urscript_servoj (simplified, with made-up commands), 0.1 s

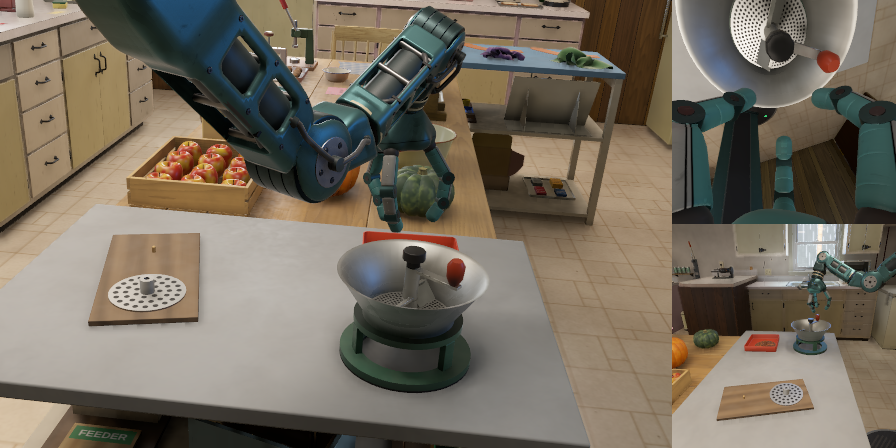R joints -6 38 79 28 -108 115, 567 70 1052, -3 -21 -98, -13 -97 22, 61, tips 0 -39 152, 34 19 152, -33 19 152. Torso joints 813. Base. Camera -171 -489 1430, 67 63 -40, 70 -72 5
servoj([-0.1047, 0.6702, 1.3841, 0.4939, -1.8930, 2.0094])
rq_move(150)
set_thumb([0.000, -0.039, 0.152])
set_index([0.034, 0.019, 0.152])
set_middle([-0.033, 0.019, 0.152])
set_torso([0.813])
set_base([0.000, 0.000, 0.0000])

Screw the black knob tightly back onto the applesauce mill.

servoj([-0.1104, 0.6214, 1.5131, 0.4626, -1.9160, 2.1657])
set_thumb([0.000, -0.040, 0.152])
set_index([0.035, 0.020, 0.152])
set_base([0.000, 0.000, -0.0003])
